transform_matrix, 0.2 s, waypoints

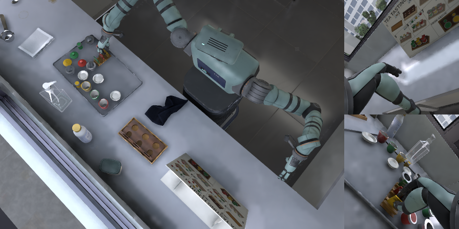R 372 -567 50, 0 0 -100, 100 -4 0, 7, tips 13 30 103, 18 50 105, 3 50 105. L 253 562 145, 0 0 -100, -94 -34 0, 81, tips 13 10 103, 18 -89 104, 3 -89 105. Base. Camera 781 306 1479, -26 -22 -94, -68 73 2
right matrix: 0.042 0.999 -0.001 0.372 0.999 -0.042 0.003 -0.567 0.003 -0.001 -1.000 0.050; gripper: 0.007; thumb: 0.013 0.030 0.103; index: 0.018 0.050 0.105; middle: 0.003 0.050 0.105
left matrix: 0.338 -0.941 0.003 0.253 -0.941 -0.338 -0.005 0.562 0.006 -0.001 -1.000 0.145; gripper: 0.081; thumb: 0.013 0.010 0.103; index: 0.018 -0.089 0.104; middle: 0.003 -0.089 0.105
base: 0.000 0.000 0.000

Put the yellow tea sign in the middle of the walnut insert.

right gripper: 0.006; thumb: 0.012 0.028 0.104; index: 0.018 0.050 0.106; middle: 0.003 0.049 0.104
left matrix: 0.338 -0.941 0.003 0.253 -0.941 -0.338 -0.006 0.562 0.006 -0.001 -1.000 0.145
